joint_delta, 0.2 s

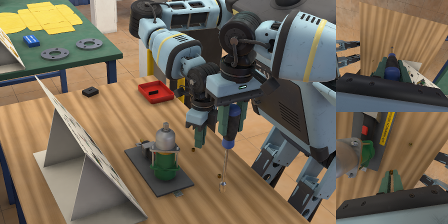R joints 115 11 -103 114 88 -77 158, 345 12 103, 0 0 -100, -82 -57 0, 9. L joints 154 52 -113 108 117 -93 141, 437 273 334, 1 0 -100, 100 -1 1, 29. Torso joints 450. Base. Camera 925 925 849, -39 -76 -51, -89 45 2

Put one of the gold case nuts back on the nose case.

R530486539405562466443491 L499500500500500500500471
